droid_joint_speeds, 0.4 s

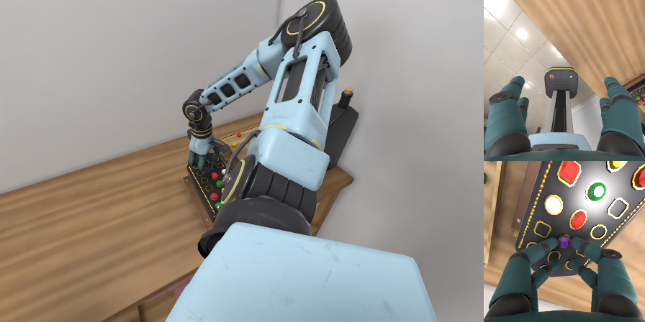R joints 25 122 -58 115 -73 50 105, 293 -528 73, 6 -2 -100, 30 96 0, 18, tips 19 -17 131, 19 17 131, -19 15 130, -19 -15 130. L joints 127 3 -99 68 -54 98 -26, 445 -37 347, 0 0 -100, 0 -100 0, 112, tips 19 66 131, 19 -66 131, -19 -66 131, -19 66 131. Torso joints 601. Base. Head -77 44. Camera 70 -82 565, 15 -70 -70, -98 -22 0

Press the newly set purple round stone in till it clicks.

[0.04, 0.07, 0.04, 0.02, 0.07, 0.07, -0.04, 0.92, 0.000, 0.012, 0.000, 0.000, -0.012, 0.000, 0.000, -0.009, 0.003, 0.000, 0.011, 0.000, 0.00, 0.00, 0.00, 0.00, 0.00, 0.00, 0.00, 0.00, 0.000, 0.000, 0.000, 0.000, 0.000, 0.000, 0.000, 0.000, 0.000, 0.000, 0.000, 0.000, 0.000, 0.000, 0.000, 0.000, 0.00, 0.00]
